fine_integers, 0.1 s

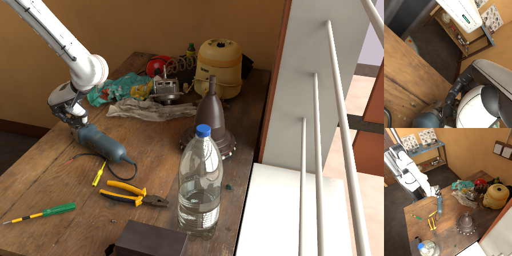R 485 57 825, 14 25 -96, -86 51 0, 0, tips 24 55 154, 26 77 157, 9 63 93, -14 60 83, -31 58 76. Base. Camera 711 -999 1511, 14 81 -56, 99 -15 3
48457,5653,82473,-14340,25033,2147,0,2399,5544,15441,2609,7667,15747,877,6261,9342,-1387,5958,8332,-3080,5818,7557,0,0,0

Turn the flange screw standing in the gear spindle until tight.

48446,5673,82589,-14901,24748,2233,0,2399,5444,15441,2609,7567,15747,910,6270,9308,-1393,5974,8325,-3036,5802,7518,13,8,0
